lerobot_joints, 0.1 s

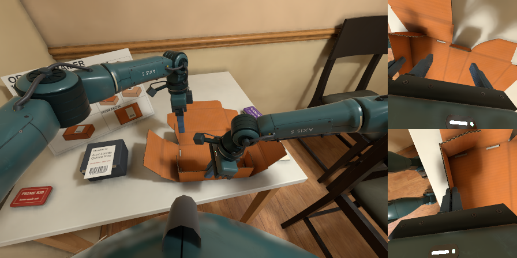R joints 87 39 -111 117 -100 51 -13, 373 -63 54, 2 34 -94, 100 3 3, 3. L joints 88 2 -100 46 -77 86 -45, 556 19 111, -15 -3 -99, 99 3 -15, 88. Torso joints 397. Base. Head -3 46. Camera 109 -4 527, 70 -4 -72, -5 -100 0
{"right_j1.pos": 86.8, "right_j2.pos": 39.0, "right_j3.pos": -110.7, "right_j4.pos": 116.6, "right_j5.pos": -99.9, "right_j6.pos": 51.0, "right_j7.pos": -13.1, "right_grip.pos": 3, "left_j1.pos": 88.0, "left_j2.pos": 1.9, "left_j3.pos": -99.5, "left_j4.pos": 46.3, "left_j5.pos": -77.5, "left_j6.pos": 86.4, "left_j7.pos": -44.8, "left_grip.pos": 80, "t1.pos": 397.1, "forward.pos": 0.0, "left.pos": 0.0, "turn_left.pos": 0.0, "pan.pos": -2.9, "tilt.pos": 45.7}

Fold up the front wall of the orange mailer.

{"right_j1.pos": 85.9, "right_j2.pos": 38.8, "right_j3.pos": -111.1, "right_j4.pos": 115.6, "right_j5.pos": -98.5, "right_j6.pos": 50.9, "right_j7.pos": -14.0, "right_grip.pos": 0, "left_j1.pos": 84.6, "left_j2.pos": -3.5, "left_j3.pos": -100.4, "left_j4.pos": 30.5, "left_j5.pos": -77.3, "left_j6.pos": 89.5, "left_j7.pos": -55.1, "left_grip.pos": 80, "t1.pos": 396.5, "forward.pos": -0.1, "left.pos": -0.1, "turn_left.pos": 0.0, "pan.pos": -2.9, "tilt.pos": 45.7}
